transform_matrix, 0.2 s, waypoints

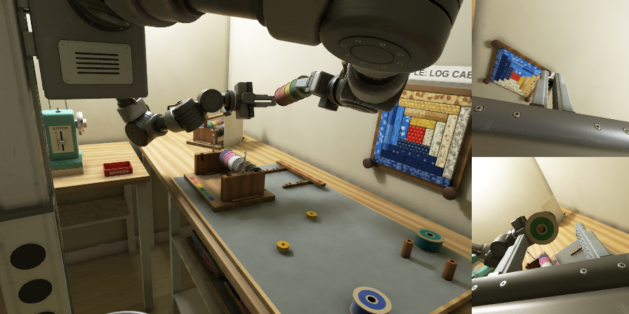R 536 -231 1151, 35 93 -8, 89 -36 -28, 76. L 580 -9 1091, 97 -25 0, 8 33 94, 9. Base. Camera -32 -771 1206, 51 80 -31, 85 -52 4
right matrix: 0.289 0.891 0.350 0.536 -0.022 -0.359 0.933 -0.231 0.957 -0.277 -0.084 1.151; gripper: 0.076
left matrix: 0.233 0.085 0.969 0.580 0.912 0.326 -0.248 -0.009 -0.337 0.942 -0.001 1.091; gripper: 0.009
base: 0.000 0.000 0.000

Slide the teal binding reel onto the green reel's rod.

right matrix: 0.380 0.843 0.381 0.550 0.078 -0.440 0.895 -0.275 0.922 -0.310 -0.233 1.128
left matrix: 0.232 0.086 0.969 0.580 0.911 0.331 -0.247 -0.009 -0.342 0.940 -0.001 1.091; gripper: 0.000
